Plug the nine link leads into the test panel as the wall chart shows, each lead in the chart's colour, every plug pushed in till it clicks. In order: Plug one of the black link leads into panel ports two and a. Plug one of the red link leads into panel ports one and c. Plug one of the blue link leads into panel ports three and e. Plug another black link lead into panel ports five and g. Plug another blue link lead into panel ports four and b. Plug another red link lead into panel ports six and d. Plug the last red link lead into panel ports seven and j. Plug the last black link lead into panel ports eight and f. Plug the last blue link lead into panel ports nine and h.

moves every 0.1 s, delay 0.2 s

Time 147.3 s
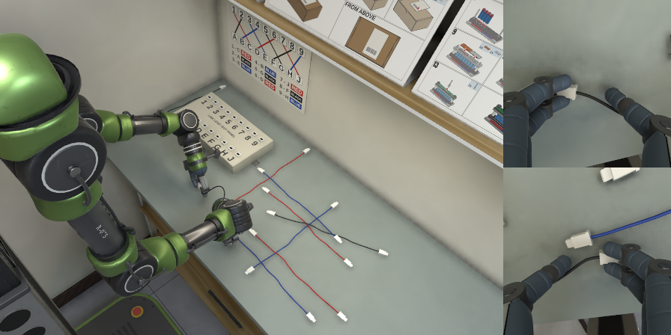C549 R482799441494599512544513411036t500474645i512528648m488528648e438708364 L460799485506599488544487411039t500528646i512473648m488472647e390701463

Ri500500499m500500499 Li500497500m500499500
Ri500498499m500497499 Li500501499m500503499
Ri500496499m500495499 Li500503499m500505499
Rt500500499i500495499m500494499 Li500504499m500506499
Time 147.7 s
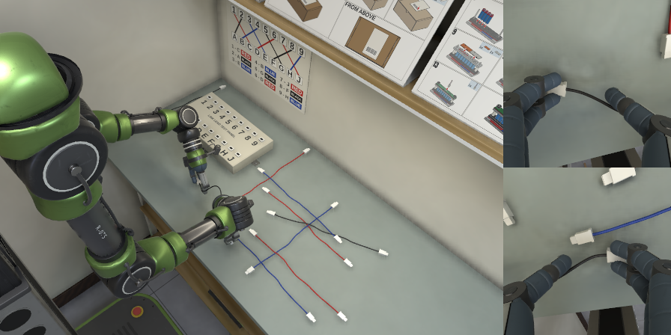C549 R482795441494599512544513411041t500474646i512533648m488533649e437708362 L460796485506599487544486411048t500528646i512464649m488463649e388702462

Ri500495499m500494499 Li500504499m500507499
Ri500495499m500494499 Li500504498m500507498
Ri500496499m500495499 Li500504498m500507498
Ri500497499m500496498 Li500503498m500506498
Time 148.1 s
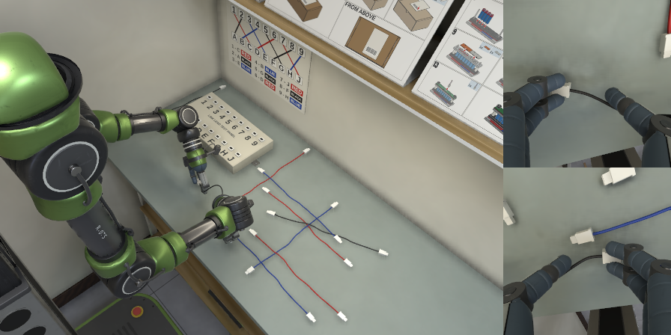C549 R482795441494599512544513411036t500474645i512527647m488528648e437708362 L460796485506599487544486411042t500528646i512469648m488469648e388702462

Ri500498499 Li500502499
Rm500498499 Li500501500m500504499
hold
hold
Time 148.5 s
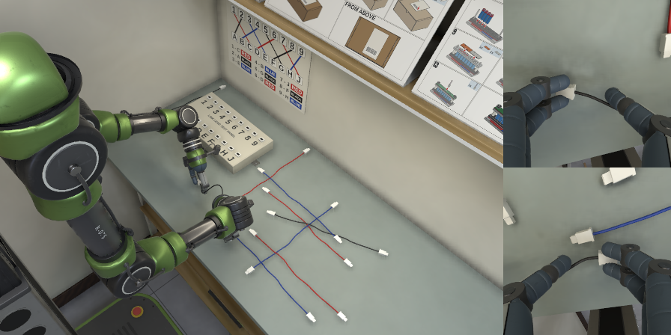C549 R482795441494599512544513411032t500474645i512524646m488524646e437708362 L460796485506599487544486411038t500528646i512474646m488473646e388702462

Li500499501m500502500
hold
Rt500493500i500509500m500507500 Lt500506500i500491501m500494501
R499500499t500485500i500520500m500518500 L499500499t500515499i500480500m500483500
